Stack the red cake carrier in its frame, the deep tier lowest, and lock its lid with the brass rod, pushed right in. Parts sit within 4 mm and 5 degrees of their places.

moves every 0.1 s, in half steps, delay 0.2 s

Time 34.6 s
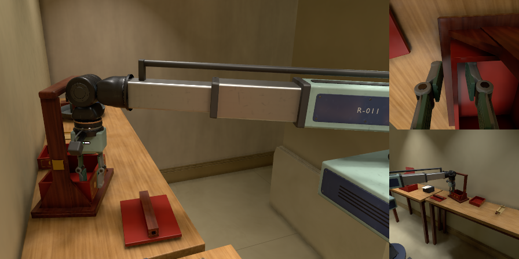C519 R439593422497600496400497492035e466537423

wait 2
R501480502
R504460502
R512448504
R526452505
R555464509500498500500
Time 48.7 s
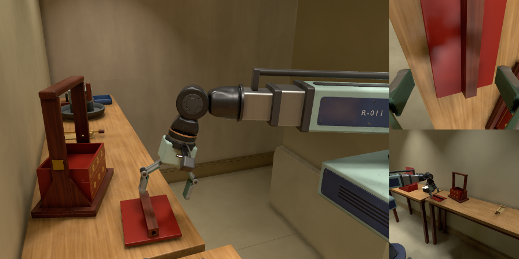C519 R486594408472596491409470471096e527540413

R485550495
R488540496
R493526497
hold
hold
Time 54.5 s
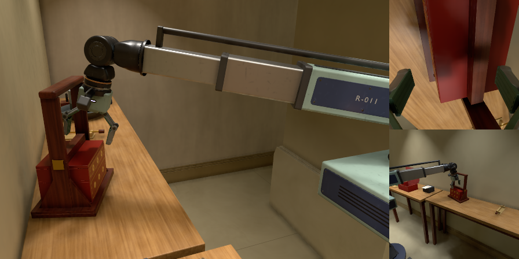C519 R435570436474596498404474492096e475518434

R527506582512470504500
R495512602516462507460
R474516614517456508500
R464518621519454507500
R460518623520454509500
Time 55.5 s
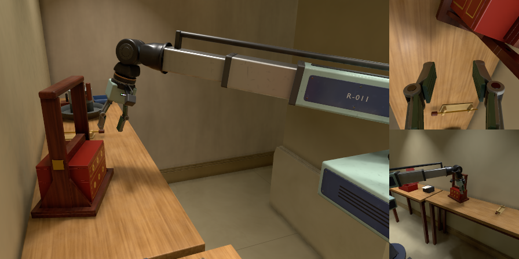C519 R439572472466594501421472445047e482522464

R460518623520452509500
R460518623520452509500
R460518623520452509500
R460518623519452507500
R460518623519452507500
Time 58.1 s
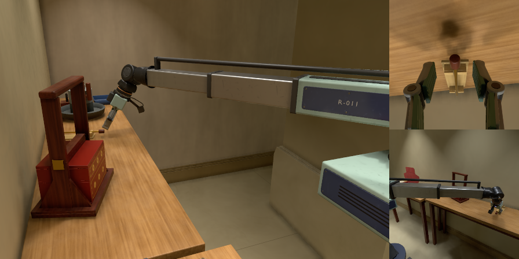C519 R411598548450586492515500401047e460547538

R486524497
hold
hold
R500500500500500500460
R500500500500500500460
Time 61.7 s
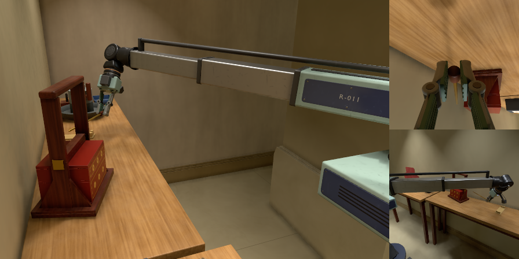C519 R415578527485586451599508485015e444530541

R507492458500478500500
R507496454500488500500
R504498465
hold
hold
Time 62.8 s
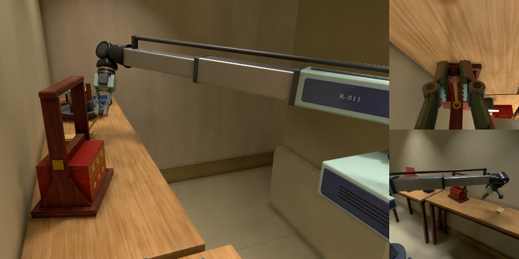C519 R417575517496586450599509508015e441528533

R501498486
R501498483
R501498483
R501500483
R502500485
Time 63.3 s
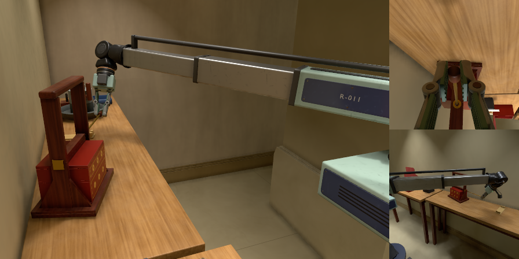C519 R417575514496587450599509508015e441527531

R501500483
R500500481
R500500481
R502500480
R502500480
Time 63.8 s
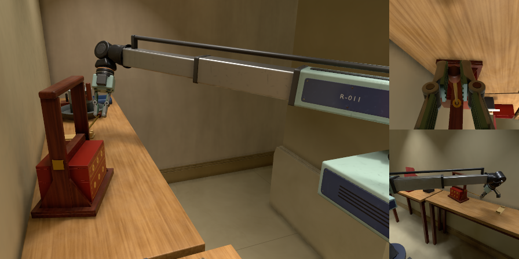C519 R418575512496587450599509508015e441527528

R502500480
R502500480
R501500483
hold
hold
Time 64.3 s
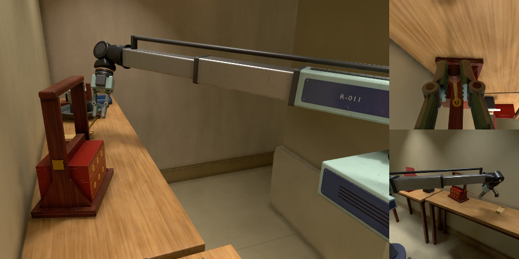C519 R418575509496587450599509508015e442527525

hold
hold
R503502477
R504504457
R506504433498500501500
R507504416
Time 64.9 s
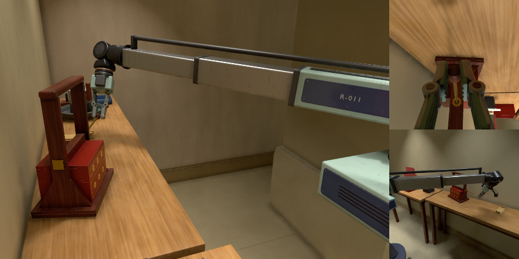C519 R418575507496586450599509508015e442527524

R507502404
R507502397
R508502394
R508502392
R508502394
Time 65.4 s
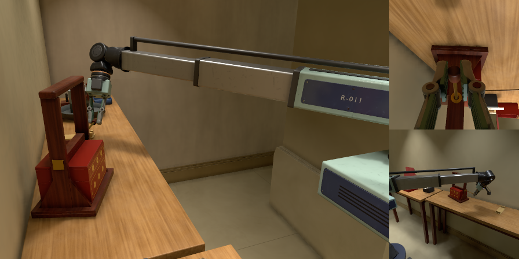C519 R419575491496586450599509508015e444528511

R507500397
R508500413
R505500429
R506500445
R504500453497500499500
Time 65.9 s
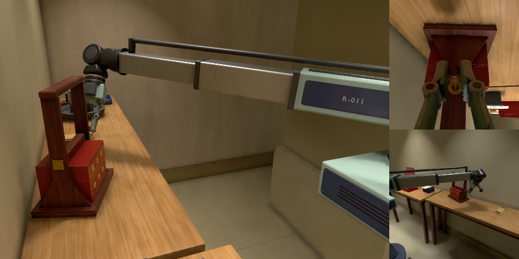C519 R421576473496587450599509508015e446528493

R503500458
R501500464
R501500476
hold
R501500490
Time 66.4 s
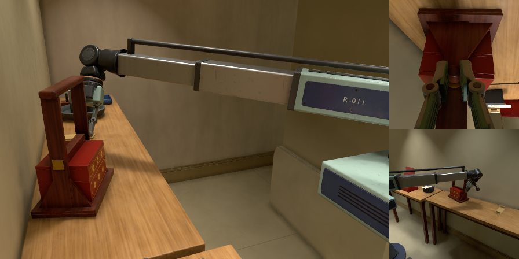C519 R421576465496586450599509508015e447528486

hold
hold
R500500496499500498511
R500500500499500498521
hold
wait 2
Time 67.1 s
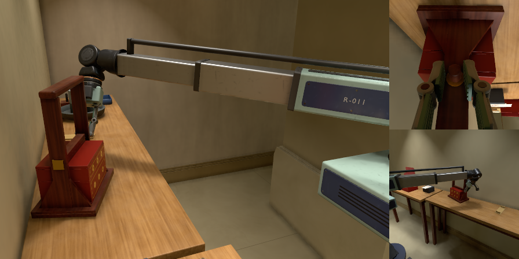C519 R421576464497586450599508508034e447528484

R500498504498500501534
R499490517
R500478535500500500540
R498456555500500500527
R500438568
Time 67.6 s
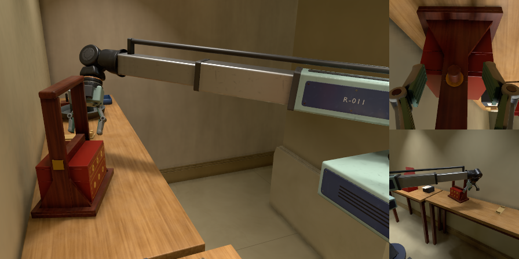C519 R421575466496586449599509508077e447528486

R498420574
R499414571
R500424561
R502440546
R500466526
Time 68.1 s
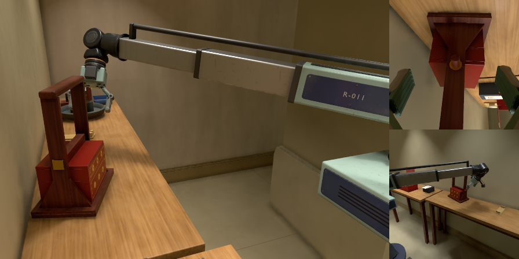C519 R421562479496586449599509508096e446517497

R501482513
R500494504
hold
hold
hold
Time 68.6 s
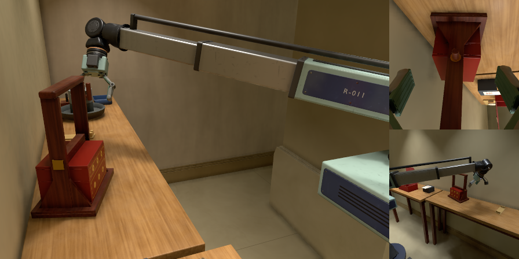C519 R421556484496586449599509508096e446510502

hold
hold
hold
hold
hold
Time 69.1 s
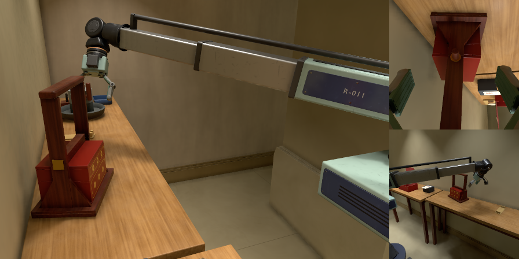C519 R421556484496586449599509508096e446510502

hold
hold
hold
hold
hold
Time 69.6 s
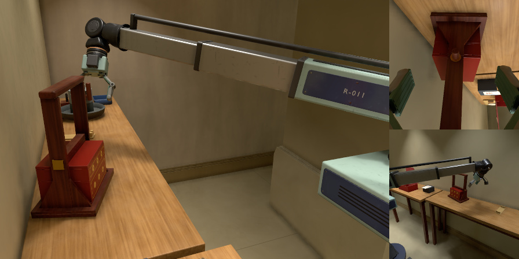C519 R421556484496586449599509508096e446510502

done
